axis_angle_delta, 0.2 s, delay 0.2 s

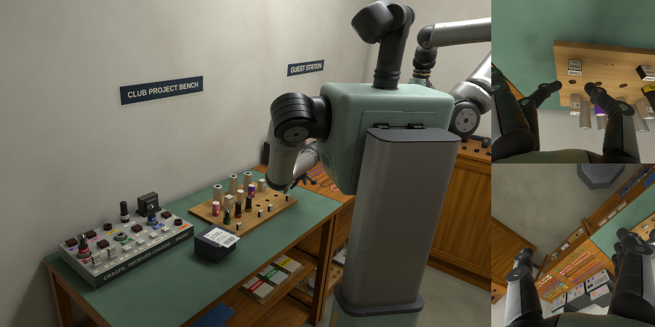R 416 -341 500, 0 0 -100, 0 100 0, 126, tips 0 -75 145, 23 74 147, 0 74 147, -23 74 147. L 650 51 82, 31 27 -91, -66 75 0, 35, tips 0 28 145, 23 -102 130, 0 -26 146, -23 -102 130. Base. Camera -843 501 845, 91 -14 -38, -14 -99 4

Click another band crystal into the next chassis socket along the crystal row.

right position: 0.0 0.1 0.0; rotation: -0.73 -0.65 0.21 0.1
left position: 0.1 -0.1 -1.3; rotation: -0.78 -0.45 -0.42 0.4; gripper: 3.6; thumb: 0.0 0.0 0.0; index: 0.0 0.0 0.0; middle: 0.0 0.0 0.0; ring: 0.0 0.0 0.0
base: 0.0 0.0 0.0
